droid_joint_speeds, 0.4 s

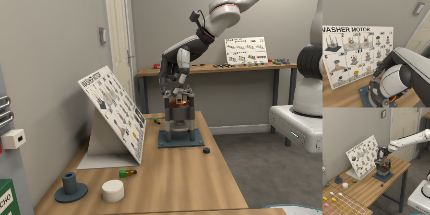R joints -10 -9 131 -55 33 90, 581 44 996, 25 24 -94, 70 -71 1, 8, tips 23 47 177, 22 93 180, 9 62 105, -14 57 94, -30 56 84. Torso joints 470. Base. Camera 598 871 1165, 2 -96 -27, -100 0 -6

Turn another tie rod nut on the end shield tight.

[0.08, 0.22, -0.22, 0.07, -0.05, -0.09, 0.95, 0.000, 0.000, 0.000, 0.000, 0.000, 0.000, 0.000, 0.000, 0.000, 0.000, 0.000, 0.000, 0.000, 0.000, 0.000, 0.000, 0.000, 0.000, 0.000]
